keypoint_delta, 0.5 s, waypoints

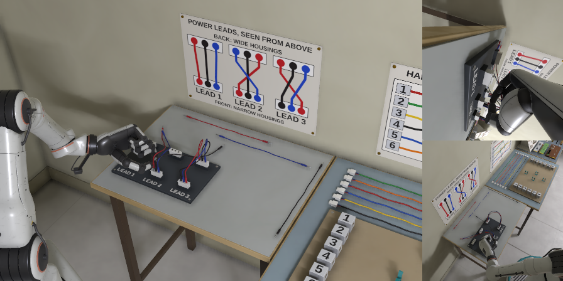R -248 1188 1318, 82 35 -45, 48 0 88, 0, tips 25 54 155, 27 74 157, 9 64 89, -14 61 79, -31 59 72. Base. Camera 2030, -4 64 77, 100 6 0

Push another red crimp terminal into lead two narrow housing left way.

R500501500t503514493i502489493m500499500r499500500l500500500 B500500500
